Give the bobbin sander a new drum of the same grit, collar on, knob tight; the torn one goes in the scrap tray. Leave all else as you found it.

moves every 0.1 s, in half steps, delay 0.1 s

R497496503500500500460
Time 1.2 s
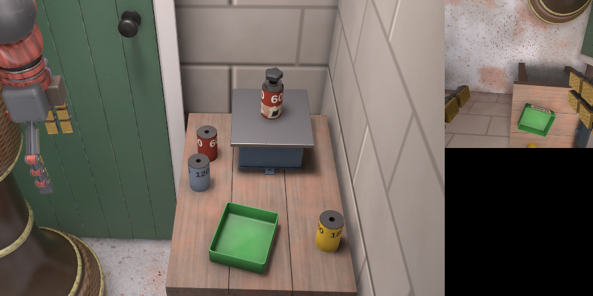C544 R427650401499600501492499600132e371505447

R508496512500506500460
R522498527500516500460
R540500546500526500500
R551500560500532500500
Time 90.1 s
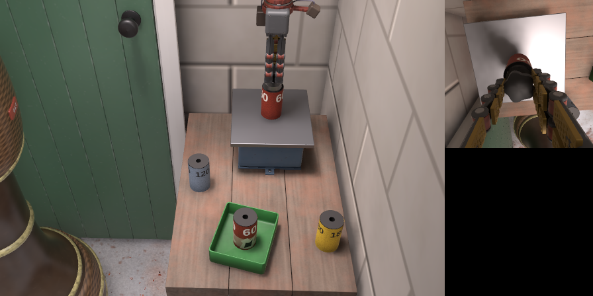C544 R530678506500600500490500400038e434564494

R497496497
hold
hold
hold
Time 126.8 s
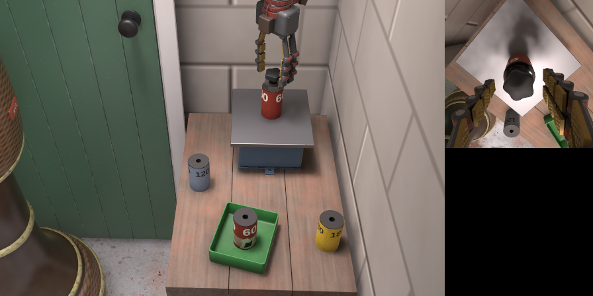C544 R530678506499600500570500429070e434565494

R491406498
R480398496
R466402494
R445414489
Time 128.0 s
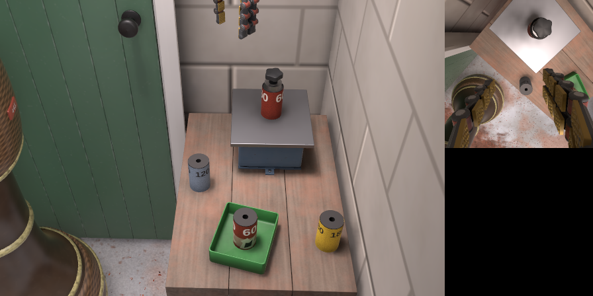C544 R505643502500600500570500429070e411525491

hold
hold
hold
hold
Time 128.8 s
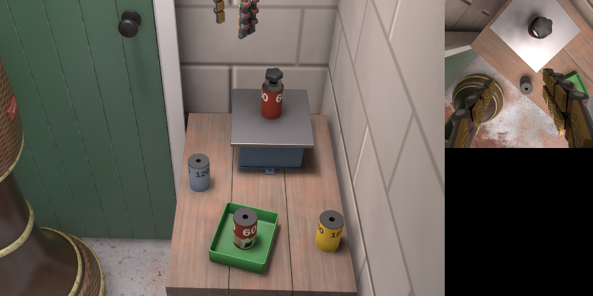C544 R505643502500600500570500429070e411524491

hold
hold
hold
hold
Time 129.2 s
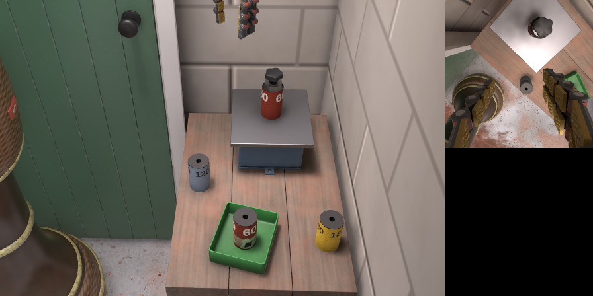C544 R505643502499600500570500429070e411524491

hold
hold
hold
hold
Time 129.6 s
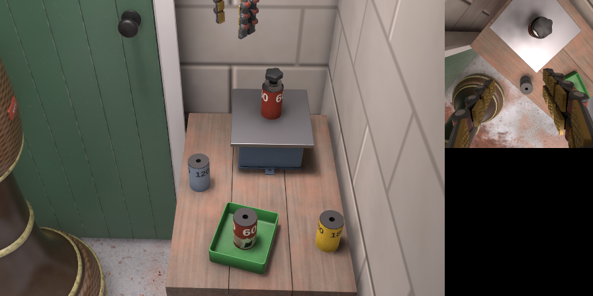C544 R505643502499600500570500429070e411524491

done
